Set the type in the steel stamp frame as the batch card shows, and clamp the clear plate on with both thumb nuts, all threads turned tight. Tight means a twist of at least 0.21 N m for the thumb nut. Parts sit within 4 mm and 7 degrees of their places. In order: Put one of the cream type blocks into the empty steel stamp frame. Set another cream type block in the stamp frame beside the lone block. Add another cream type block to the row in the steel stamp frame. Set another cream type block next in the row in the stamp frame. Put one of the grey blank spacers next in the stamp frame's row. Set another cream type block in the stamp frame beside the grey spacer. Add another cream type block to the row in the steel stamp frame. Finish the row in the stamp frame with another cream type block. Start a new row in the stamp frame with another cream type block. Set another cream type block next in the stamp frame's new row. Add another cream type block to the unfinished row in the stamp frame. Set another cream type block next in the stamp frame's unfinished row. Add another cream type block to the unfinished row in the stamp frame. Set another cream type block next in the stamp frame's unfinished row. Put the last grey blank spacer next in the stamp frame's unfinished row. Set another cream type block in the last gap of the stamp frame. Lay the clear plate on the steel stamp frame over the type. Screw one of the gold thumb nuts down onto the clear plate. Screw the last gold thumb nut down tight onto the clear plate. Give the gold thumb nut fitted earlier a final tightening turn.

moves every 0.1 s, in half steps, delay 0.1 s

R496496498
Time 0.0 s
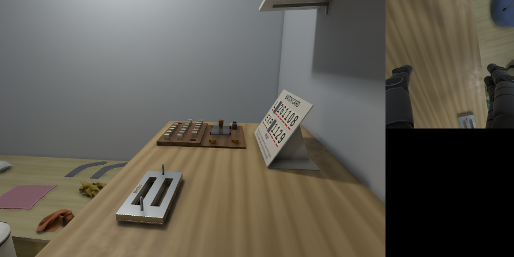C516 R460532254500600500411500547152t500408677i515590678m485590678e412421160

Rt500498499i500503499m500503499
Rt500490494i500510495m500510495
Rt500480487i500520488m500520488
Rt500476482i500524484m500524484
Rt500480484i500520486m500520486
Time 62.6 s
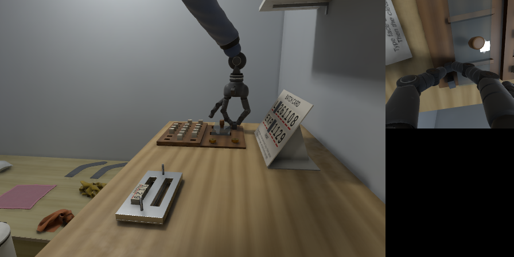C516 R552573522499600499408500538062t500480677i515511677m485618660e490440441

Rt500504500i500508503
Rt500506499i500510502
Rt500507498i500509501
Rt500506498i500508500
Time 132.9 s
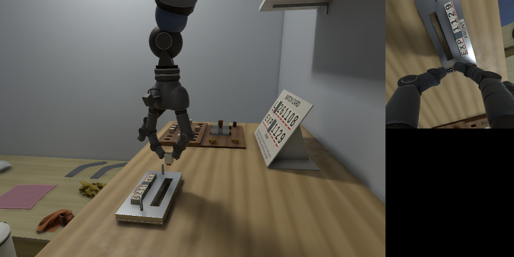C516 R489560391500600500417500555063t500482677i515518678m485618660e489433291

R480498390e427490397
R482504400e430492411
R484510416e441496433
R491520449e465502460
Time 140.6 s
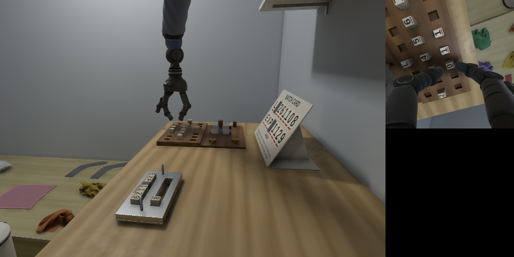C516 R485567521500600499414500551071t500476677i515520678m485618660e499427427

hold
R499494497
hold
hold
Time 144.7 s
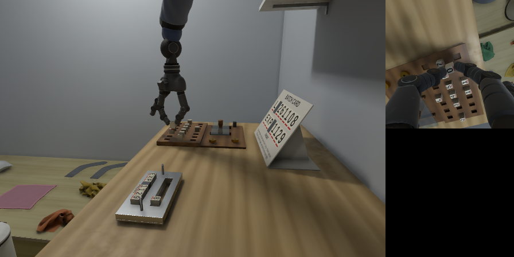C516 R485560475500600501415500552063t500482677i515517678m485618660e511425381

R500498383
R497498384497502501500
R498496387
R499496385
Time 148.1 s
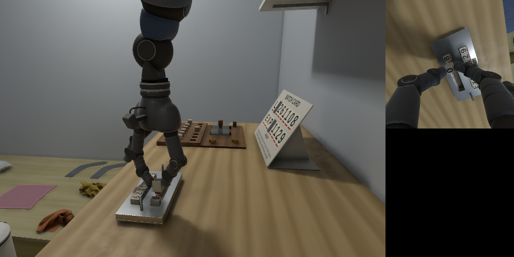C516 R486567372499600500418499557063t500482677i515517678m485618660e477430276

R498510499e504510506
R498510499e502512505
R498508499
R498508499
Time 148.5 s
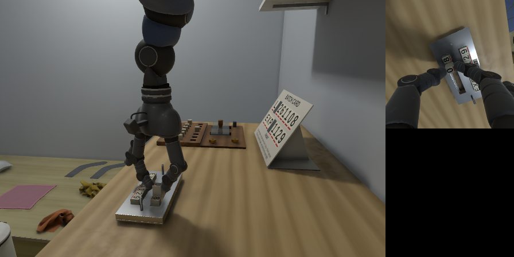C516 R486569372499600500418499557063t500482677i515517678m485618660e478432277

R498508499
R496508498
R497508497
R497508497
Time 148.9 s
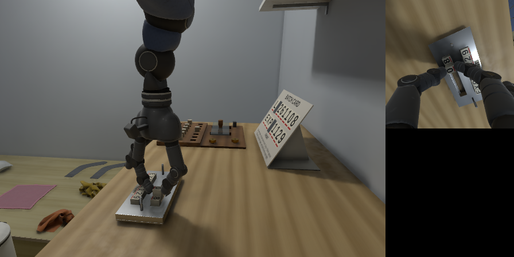C516 R485571371499600500418499558063t500482677i515517678m485618660e478432277

R498506499
R497504501
R499502502
hold
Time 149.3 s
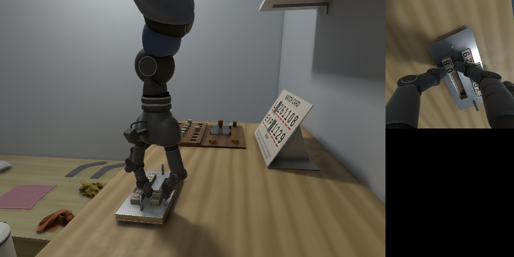C516 R485573371499600500418499557063t500482677i515517678m485618660e478432277

hold
hold
Rt500490500i500504500
Rt500491499i500505500
Rt500492498i500507500
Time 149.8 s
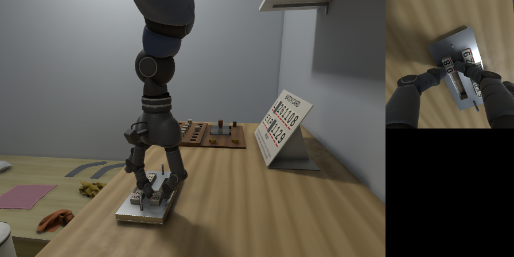C516 R486573371499600500418499557067t500479677i515518678m485618660e478432277

Rt500496500i500503500
Rt500500501i500499500
Rt500502501
hold
Rt500502500
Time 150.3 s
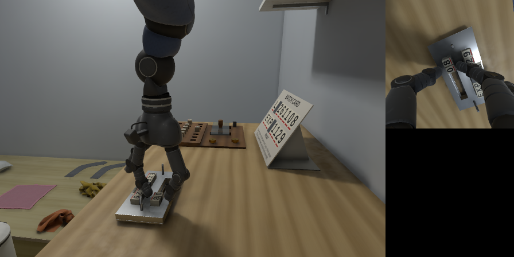C516 R486573371499600500418499557072t500475676i515521678m485618660e478432277

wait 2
R498472504e495500496
R497450512e496492494
R495448545e522494526
R495460582500498500500e550502563
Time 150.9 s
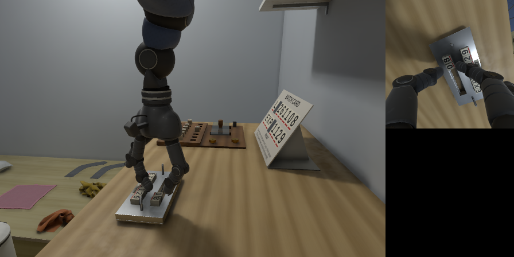C516 R485567373499600500418499557071t500476676i515521678m485618660e479431278

R496478611e570508598
R496492615498498499500e575508613
R496500615e572504616
R495498613500498500500e563500616
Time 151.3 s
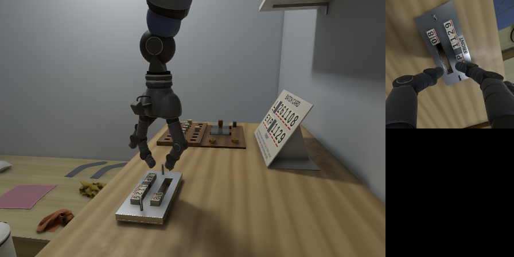C516 R485563395499600500417499556071t500476676i515521678m485618660e494432300

R493496612e556498622
R492496611500498500500e550498622
R493496612
R494496610501498498500
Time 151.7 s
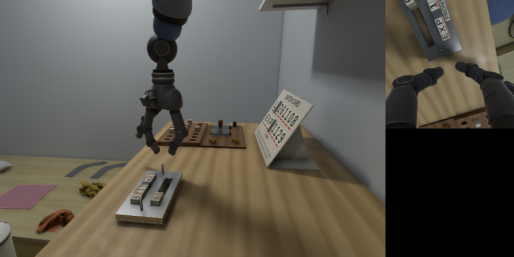C516 R484563419499600499417499555071t500476676i515521678m485618660e505431326

R493496612
R494498610502496501500
R494496610
R494496610501498498500
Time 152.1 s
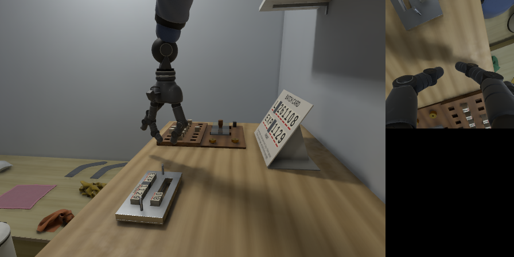C516 R484564443499600500416499554071t500476676i515521678m485618660e511428353

R494496610501498498500e507486621
R494496610e501484619
R494494610e495486614
R494496610501498498500e489492612
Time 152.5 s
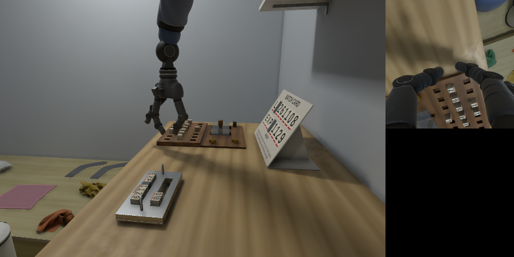C516 R483563467499600499415500553071t500476676i515521678m485618660e511425379

R494496610e485496611
R493498607503498499500e481494605
R493498597503498499500
R495500582
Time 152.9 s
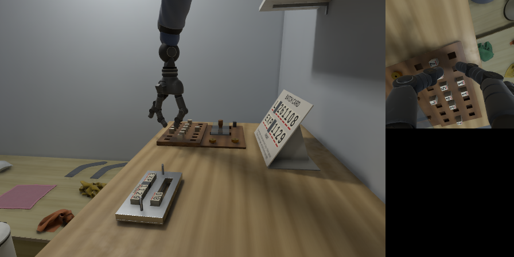C516 R483563490500600500414500552071t500476676i515521678m485618660e508424401

R496512557
R497516533
R497510512
R497502501
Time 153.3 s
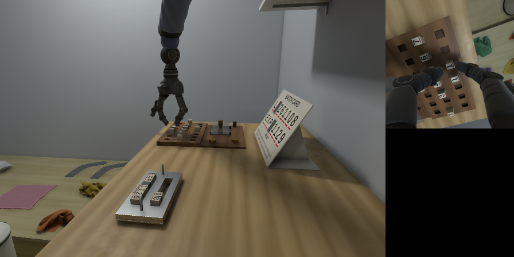C516 R482567501500600500414500551071t500476676i515521678m485618660e505425410

hold
hold
R498496499
hold
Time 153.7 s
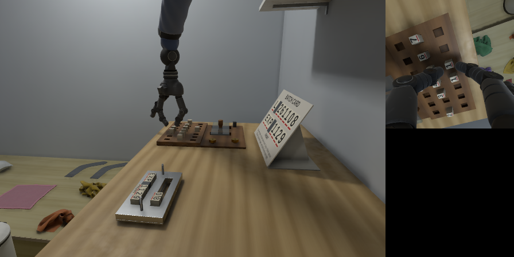C516 R482567501500600500414500551071t500476676i515521678m485618660e505425410

R499496497
R498496495
hold
hold
hold
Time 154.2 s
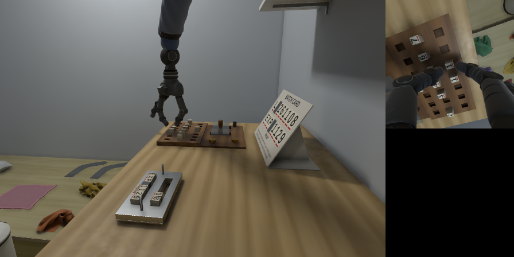C516 R482567501500600500414500551071t500476676i515521678m485618660e505425409

R499506497500498500500
R499516497
R497522497
R496518498
R496512498
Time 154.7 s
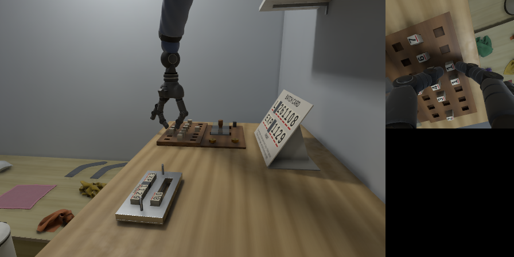C516 R482571501500600500414500551071t500476676i515521678m485618660e505427411

R496506498
R498502499
hold
hold
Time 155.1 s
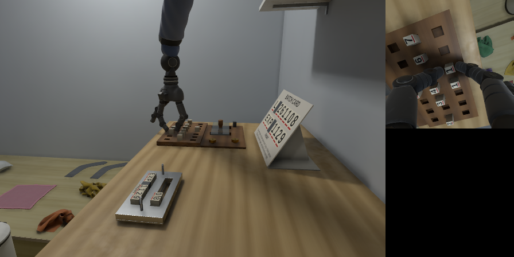C516 R482573501500600500414500551071t500476676i515521678m485618660e505428411

hold
Rt500506500i500496500
hold
hold
hold
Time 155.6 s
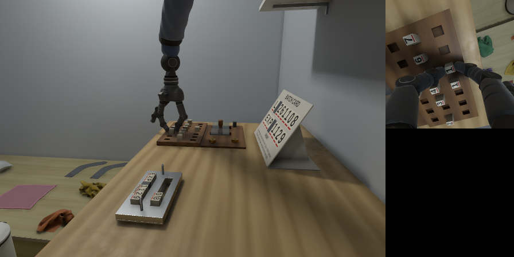C516 R482573501500600500414500551065t500480677i515518679m485618660e505428411

Rt500503500i500497499
Rt500504500i500496499
Rt500505500i500494498
Rt500505499i500493497
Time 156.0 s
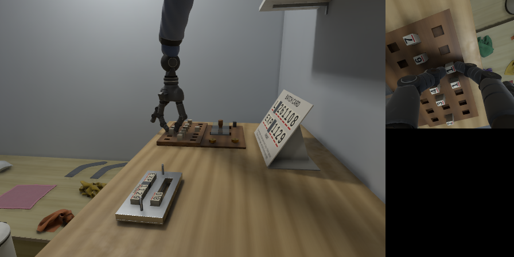C516 R482573501500600500414500551063t500482677i515518679m485618660e505428411

Rt500505498i500492497
Rt500505497i500491496
hold
hold
R497478497
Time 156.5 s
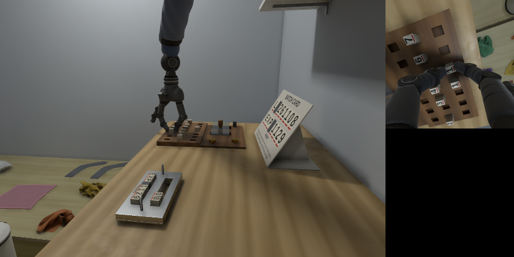C516 R482573501500600500414500551063t500482677i515517678m485618660e505428411

R498458495e504484491
R498440478
R500438452
R500456420
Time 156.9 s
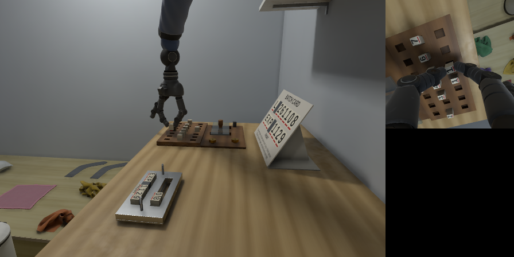C516 R482564498500600501414500551063t500482676i515517678m485618660e507424403

R501480397498502499500e521498407
R502496384e515504400
R504498385e515510394
R502498384499502502500e511512388
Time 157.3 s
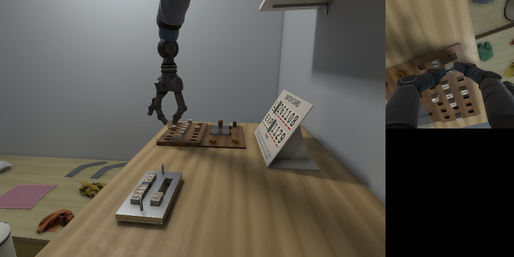C516 R483560477500600500414500551063t500482676i515517678m485618660e511424381

R502498384
R502496384500502500500
R502496384498502499500
R501498386
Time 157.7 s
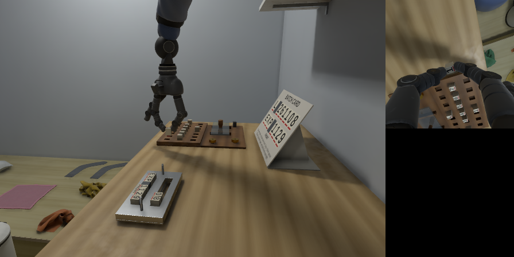C516 R484560452500600501415500553063t500482676i515517678m485618660e511427355

R503498387
R503496387500502500500e473524370
R502498384
R501498386500502500500
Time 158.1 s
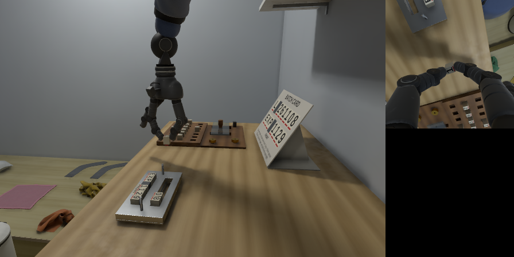C516 R485560428500600501416500554063t500482676i515517678m485618660e505432327

R502496384e453514375
R501498386498502499500e448512378
R503498387e441508379
R503498387500502500500e433504382
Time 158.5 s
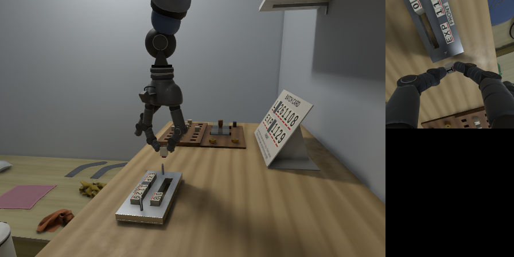C516 R485560404500600500416500554063t500482676i515517678m485618660e494434301

R502498389500504500500e428504384
R501502397e433498404
R500508414e443496423
R501518449e467500459
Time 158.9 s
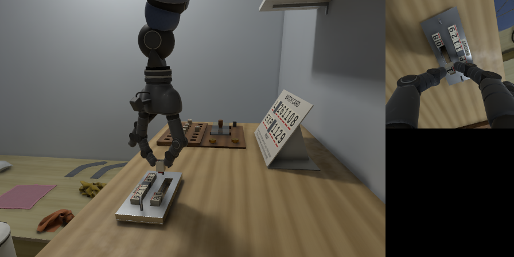C516 R486561381500600501417500556063t500482676i515517678m485618660e480434279

R501526477e489506489
R500520496e502506505
Re501506503
hold
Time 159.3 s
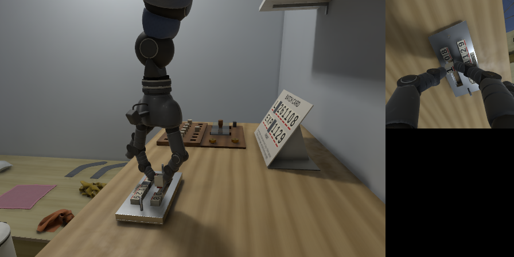C516 R486566376500600500417500556063t500482676i515517678m485618660e478434278

hold
hold
hold
hold
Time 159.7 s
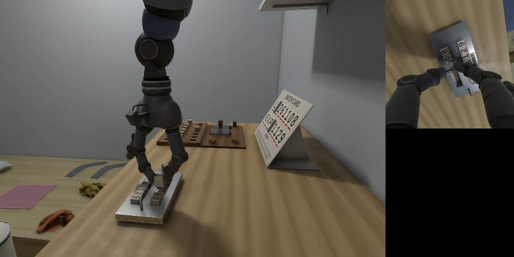C516 R486565376500600500417500556063t500482676i515517678m485618660e478435277

R498498504
hold
hold
R497498501
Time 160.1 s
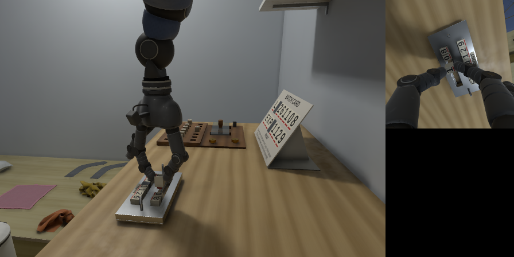C516 R486565376500600500417500556063t500482676i515517678m485618660e478435278

hold
R497500501
R498504499
R498508499501502498500
R498510499
R497510501
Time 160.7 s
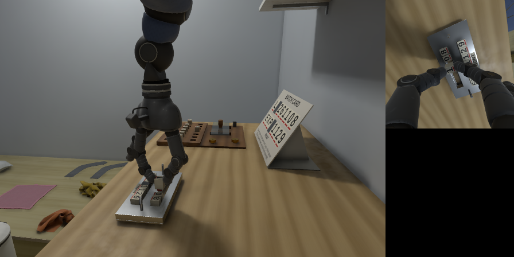C516 R486567376501600501418501557063t500482676i515517678m485618660e478435278

R497510501
R497508501
R497508501
R497508501
